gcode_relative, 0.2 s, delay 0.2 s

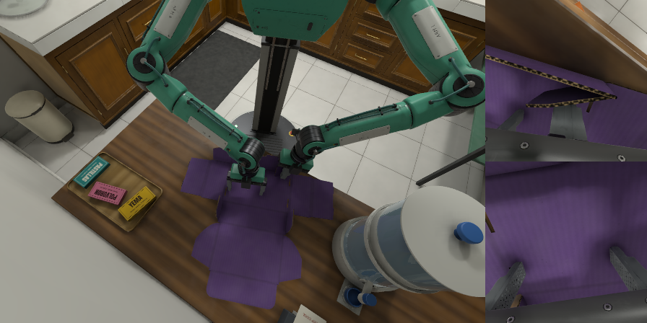R 615 -65 16, 18 0 -98, 1 100 0, 107. L 545 70 35, 16 -22 -96, 1 98 -22, 0. Base. Camera 910 -56 806, -46 -4 -89, -14 99 3

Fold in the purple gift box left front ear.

T1 G91 G1 X0.0 Y0.0 Z0.0 A0.0 B0.0 C0.0 S107.4
T2 G91 G1 X0.2 Y0.7 Z0.5
